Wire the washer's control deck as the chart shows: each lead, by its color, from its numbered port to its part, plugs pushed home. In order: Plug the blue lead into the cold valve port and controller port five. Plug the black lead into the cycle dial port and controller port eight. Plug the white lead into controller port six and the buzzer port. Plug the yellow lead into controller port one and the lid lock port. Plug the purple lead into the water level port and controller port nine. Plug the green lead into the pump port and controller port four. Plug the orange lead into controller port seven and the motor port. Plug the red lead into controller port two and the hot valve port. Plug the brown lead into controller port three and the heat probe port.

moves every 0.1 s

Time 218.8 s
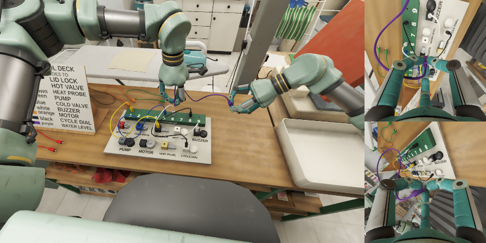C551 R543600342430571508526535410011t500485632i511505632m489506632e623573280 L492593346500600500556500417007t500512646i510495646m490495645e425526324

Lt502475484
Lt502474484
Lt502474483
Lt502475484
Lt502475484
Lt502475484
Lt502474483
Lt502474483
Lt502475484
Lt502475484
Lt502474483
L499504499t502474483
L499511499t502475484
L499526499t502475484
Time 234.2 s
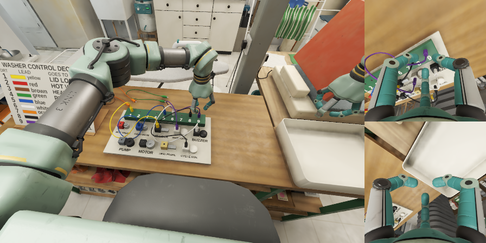C551 R625601337500600500501500400034t500475633i522512633m479512633e634548267 L517618364504600503599496489033t500525647i521488647m478488647e454548329

L492432499
L491441499
L491455499
L494474499
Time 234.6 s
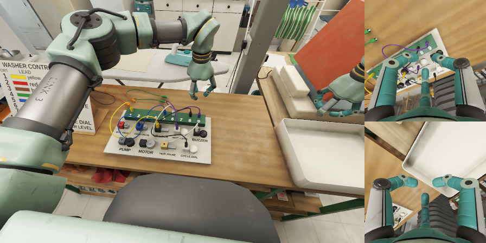C551 R625600337500600500501500400034t500475633i522512633m479512633e634548267 L515599365505600503599496489034t500525646i522488647m478488647e451535328

hold
hold
hold
B500501501
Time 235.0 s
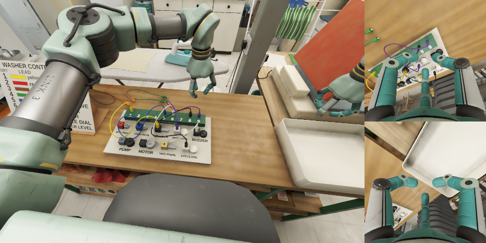C551 R625601337500600500501500400034t500475633i522512633m479512633e634548267 L515598365504600503599496489034t500525646i522488647m478488647e451533327

B501505511
B501514528
B501523547
B501530558
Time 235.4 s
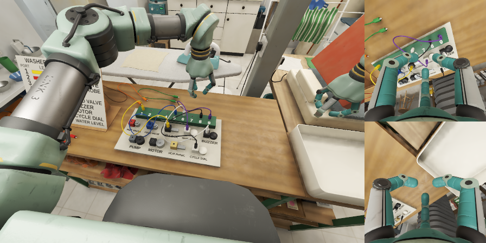C551 R623601337499600500501500400034t500475633i522512633m479512633e633548264 L513598365504600503599497489034t500525646i522488647m478488647e451533328

B502532562
B502529556
B502521542
B501511522
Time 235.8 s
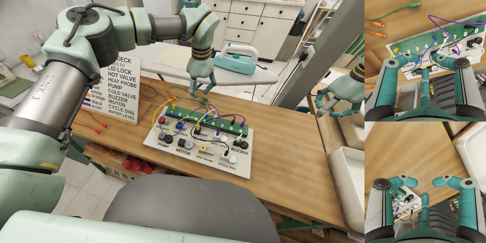C552 R626600336501600499501499400034t500475633i522512633m479512633e638548264 L516598364505600503599495489034t500525646i522488647m478488647e455533326

B501506514
R506501497501500501500 B503511524
B506520542
B509528556
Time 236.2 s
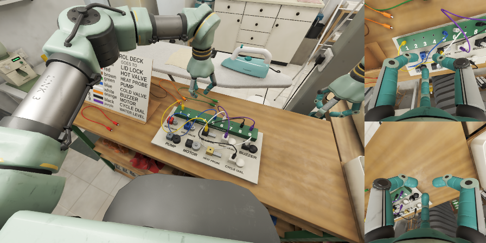C551 R623601338499600501501501400034t500475633i522512633m479512633e632548265 L514598365503600503599497488034t500525646i522488647m478488647e451533329

B509531561
B509529557
B507522544
B504512525
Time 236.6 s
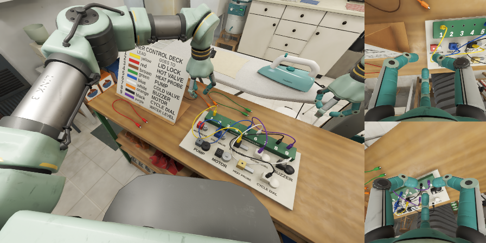C552 R626600336501600500501500400034t500475633i522512633m479512633e638548263 L516598364505600502599495489034t500525646i522488647m478488647e455533326

B502506514
B505508521
B510516538
B514524554
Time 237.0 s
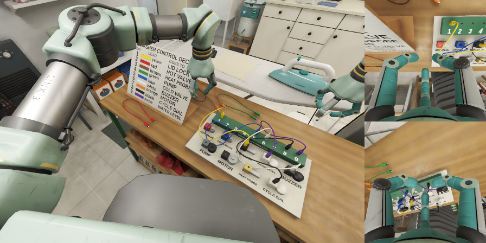C551 R624601338499600501501501400034t500475633i522512633m479512633e632549266 L514597365503600504599497488034t500525646i522488647m478488647e451533330

B516528561
B516528559
B513522548
B507513529
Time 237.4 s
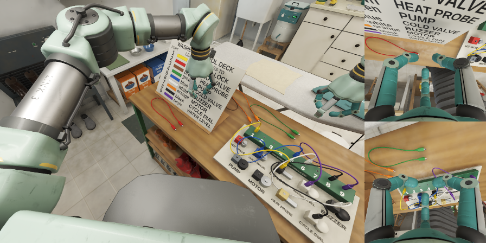C552 R625600336501600500501500400034t500475633i522512633m479512633e638548262 L516599364505600502599495489034t500525646i522488647m478488647e455533325

hold
hold
hold
hold
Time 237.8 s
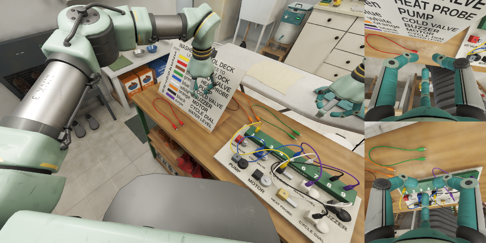C551 R625601337499600501501501400034t500475633i522512633m479512633e633548267 L515597365504600503599496488034t500525646i522488647m478488647e450533328

hold
hold
hold
hold
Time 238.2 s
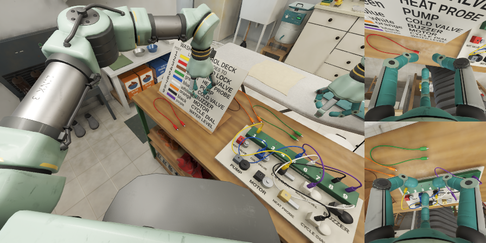C551 R625600337500600500501500400034t500475633i522512633m479512633e634548266 L515598364505600503599496489034t500525646i522488647m478488647e451533327

hold
hold
hold
hold
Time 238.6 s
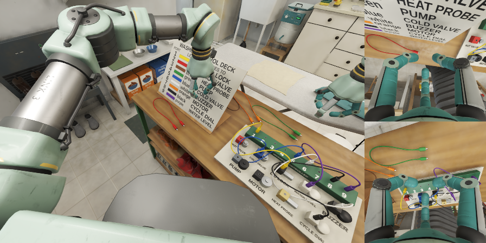C551 R625600337500600500501500400034t500475633i522512633m479512633e634548267 L515598365504600503599496489034t500525646i522488647m478488647e451533327

R498498499 L498499499
hold
hold
hold
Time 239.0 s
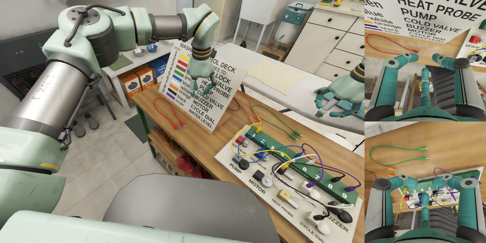C551 R625600337500600500501500400034t500475633i522512633m479512633e634548266 L515598364504600503599496489034t500525646i522488647m478488647e451533327

hold
R499505499 L505498492499500494500
R500514500 L512498484498500486500
R502528500 L525498471496501472500
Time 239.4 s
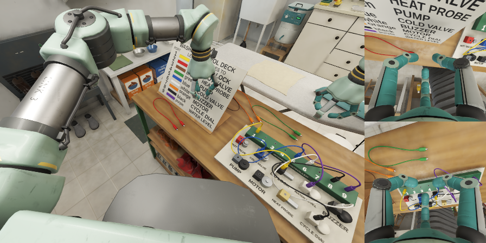C551 R625603337500600500502500400034t500475633i522512633m479512633e634549266 L518598362513599502599487489034t500525646i522488647m478488647e448534328

R504539500500499500500 L535497461494501462500
R505549500 L542496454493501455500
R505554500500498500500 L542495454492501456500
R506556500 L533495463494501464500
